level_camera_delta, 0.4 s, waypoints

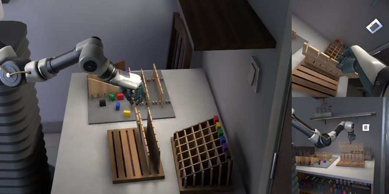R -49 827 1309, 14 99 5, 98 -15 11, 0, tips 15 40 125, 23 54 125, 6 54 126, -10 43 56, -22 42 51. Base. Camera 1067, -1 53 85, 100 1 0

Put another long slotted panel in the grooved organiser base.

R501597501t501517493i498493497m499491496r500500500l501499501
